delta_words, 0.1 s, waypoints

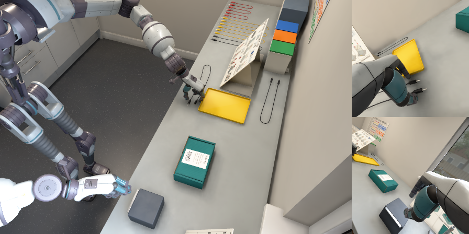R -216 899 349, 41 91 4, 91 -42 9, 23, tips 21 28 153, 22 88 154, 9 54 93. L 89 1072 970, -3 100 1, -98 -3 18, 34, tips 21 -21 153, 21 -95 155, 9 -54 93. Base. Camera 1878, -1 79 61, 100 1 0

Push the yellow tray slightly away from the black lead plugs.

R right 0 cw 1 close 1t501501500i500500500m500500500 L left 3 down 1 near 4 tipaway 0 open 1t500500500i500500500m500500501 B500500500
